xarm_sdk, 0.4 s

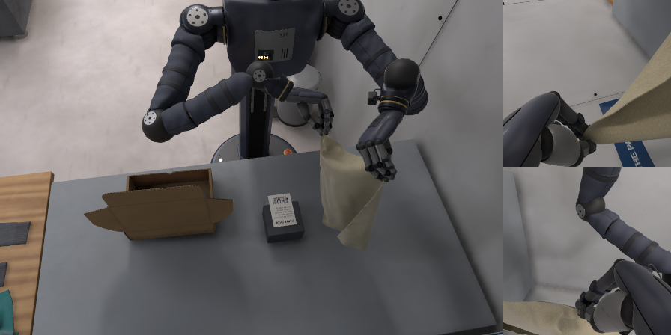R 452 75 402, 80 28 -53, -22 96 18, 0, tips 14 43 124, 21 49 125, 7 51 127, -13 47 122, -28 49 109. L 655 144 502, 83 21 -52, -26 97 -2, 0, tips 12 -40 124, 21 -47 125, 5 -50 125, -12 -47 121, -28 -49 110. Base. Camera 986 -214 1196, -49 9 -87, 14 99 3
right.set_servo_cartesian([451.7, 74.8, 401.7, 161.0, 56.1, 176.9])
right.set_gripper_position(0)
right.move_thumb(14.3, 43.1, 123.8)
right.move_index(21.4, 48.8, 125.2)
right.move_middle(7.2, 50.6, 127.5)
right.move_ring(-12.7, 47.0, 121.5)
right.move_little(-27.8, 49.3, 109.4)
left.set_servo_cartesian([654.9, 143.6, 502.2, -177.9, 58.4, -163.0])
left.set_gripper_position(0)
left.move_thumb(12.0, -40.3, 124.2)
left.move_index(21.3, -47.5, 124.7)
left.move_middle(5.3, -49.6, 125.2)
left.move_ring(-12.2, -46.8, 121.3)
left.move_little(-27.9, -49.2, 109.5)
base.move(0.0, 0.0, 0.0)

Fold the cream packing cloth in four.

right.set_servo_cartesian([434.7, 72.4, 418.1, 162.5, 43.4, 184.4])
right.move_thumb(20.0, 75.2, 106.4)
right.move_index(18.3, 29.0, 115.7)
right.move_middle(4.6, 36.8, 120.1)
right.move_ring(-12.7, 47.7, 121.5)
right.move_little(-27.8, 49.5, 109.4)
left.set_servo_cartesian([656.7, 137.2, 484.2, -173.9, 49.4, -164.7])
left.move_thumb(19.7, -74.5, 106.5)
left.move_index(18.5, -28.4, 115.4)
left.move_middle(4.9, -40.0, 120.4)
